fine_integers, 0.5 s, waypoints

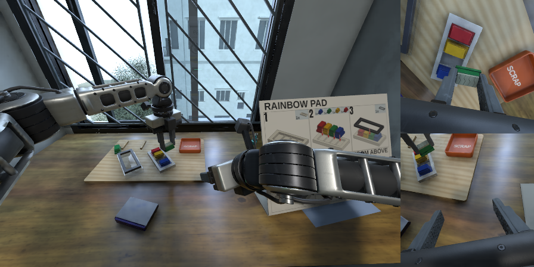R 410 48 101, 56 46 -69, 63 -78 0, 80. L 521 256 78, 0 0 -100, 87 -49 0, 33. Base. Camera 127 24 378, 84 23 -50, 26 -96 0
41007,4824,10053,-25159,-8930,-10750,8002,52070,25590,7796,-27115,-15851,84,3295,0,0,0

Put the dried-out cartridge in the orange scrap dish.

41020,4834,10044,-25153,-8933,-10749,8001,59607,20775,7824,-22745,-21649,-12,0,2,-1,1
